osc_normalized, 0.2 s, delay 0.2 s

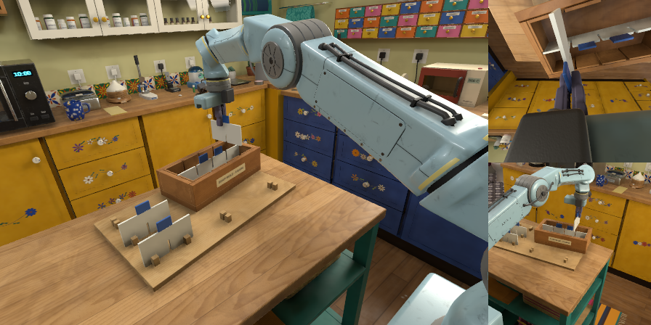R 754 -81 1040, -1 0 -100, -23 97 0, 3. Base. Camera 102 328 1279, 72 -53 -44, -61 -79 -5

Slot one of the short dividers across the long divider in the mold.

[0.017, 0.018, -0.087, 0.000, 0.000, 0.014, 1.00, 0.000, 0.000, 0.000]
